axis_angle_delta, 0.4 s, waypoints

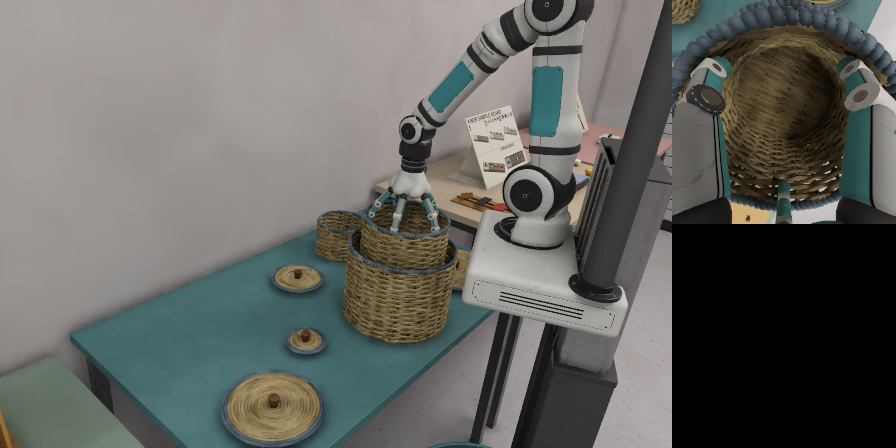R 351 -131 1038, 0 0 -100, -49 87 0, 158, tips 0 -94 144, 90 -30 144, 56 76 144, -55 76 145, -90 -29 145. Base. Camera 133 1133 1621, 28 -86 -43, -94 -33 7

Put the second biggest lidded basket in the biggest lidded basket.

position: 0.0 0.1 -8.8; rotation: -0.52 -0.84 -0.15 0.2; thumb: 0.0 -1.1 -0.6; index: 1.2 -0.3 -0.7; middle: 0.7 1.1 -0.7; ring: -0.6 1.2 -0.7; little: -1.3 -0.4 -0.8
